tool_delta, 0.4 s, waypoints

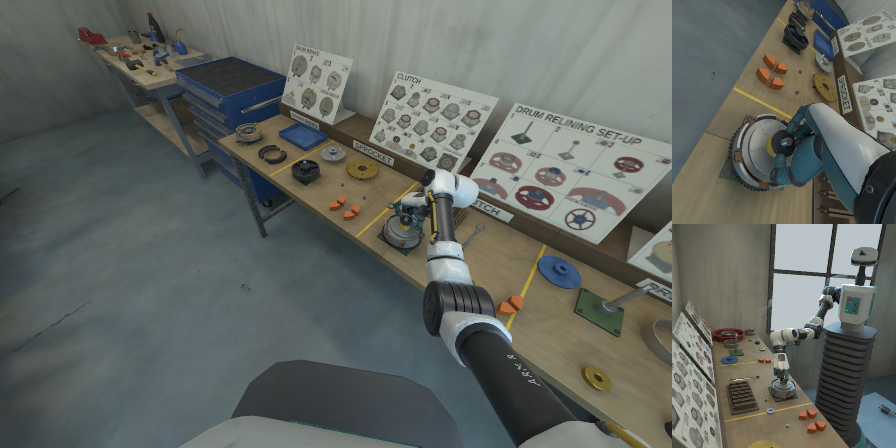R 232 601 534, 0 100 -2, -60 2 80, 22, tips 16 21 106, 17 72 107, 7 45 63, -10 43 56, -22 42 51. Base. Camera 678, 0 75 66, 100 0 0

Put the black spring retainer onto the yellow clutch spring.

R500500501500500500542t500470517i498533516m500501509r500499505l501499503 B500500500
